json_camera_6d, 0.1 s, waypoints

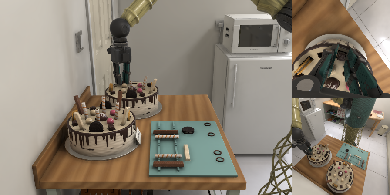R -110 -82 1371, 2 93 36, 86 -20 47, 24. Base. Camera 512, -2 -94 -35
{"arm": {"position": [-0.110, -0.082, 1.371], "rotation": [-0.512, -0.301, 0.805, 0.859, -0.196, 0.473], "gripper": 0.024}, "base": [0.000, 0.000, 0.000]}

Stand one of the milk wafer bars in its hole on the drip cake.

{"arm": {"position": [-0.110, -0.092, 1.366], "rotation": [-0.512, -0.295, 0.807, 0.859, -0.196, 0.473], "gripper": 0.024}, "base": [0.001, 0.000, 0.001]}
